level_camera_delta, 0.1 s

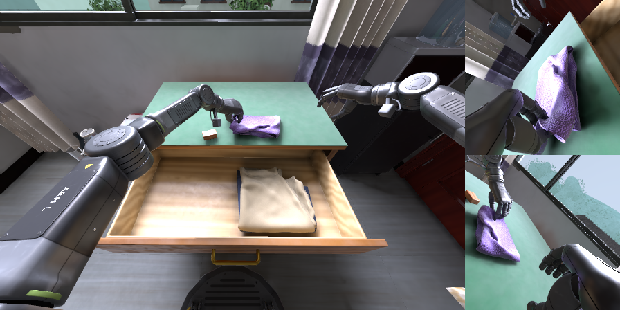R 362 341 513, -22 91 35, -66 -40 64, 54, tips 15 13 124, 21 81 125, 4 81 125, -13 82 121, -27 84 110. L 11 443 577, 8 94 34, -93 19 -31, 2, tips 18 -42 123, 22 -61 127, 4 -57 126, -13 -53 122, -28 -54 109. Base. Head 0 39. Camera 630, 0 76 65, 100 0 0

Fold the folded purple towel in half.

R500500500500500500501t500500500i500500500m500500500r500499500l500500500 L496500499500500500507t497510502i499500499m500496500r500491500l500492500 B500500500
